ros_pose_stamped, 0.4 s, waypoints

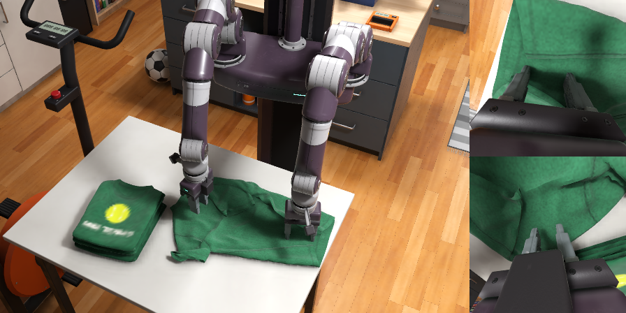R 464 -154 856, -1 -1 -100, 96 -29 -1, 30. L 461 146 815, -1 0 -100, 18 -98 0, 60. Base. Camera 1371 232 1984, -69 -21 -69, -28 96 -1
right_pose: {position: {x: 0.4638, y: -0.1539, z: 0.8560}, orientation: {x: -0.803, y: -0.597, z: 0.007, w: 0.001}}
right_gripper: {position: 0.0302}
left_pose: {position: {x: 0.4614, y: 0.1463, z: 0.8147}, orientation: {x: -0.996, y: -0.089, z: 0.003, w: 0.001}}
left_gripper: {position: 0.0598}
base: {forward: 0.0000, left: 0.0000, turn_left: 0.000}

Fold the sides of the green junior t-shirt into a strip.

right_pose: {position: {x: 0.4329, y: -0.1133, z: 0.8584}, orientation: {x: -0.860, y: -0.509, z: 0.008, w: 0.003}}
left_pose: {position: {x: 0.4611, y: 0.1464, z: 0.8137}, orientation: {x: -0.996, y: -0.089, z: 0.003, w: 0.001}}
base: {forward: -0.0001, left: 0.0000, turn_left: 0.000}
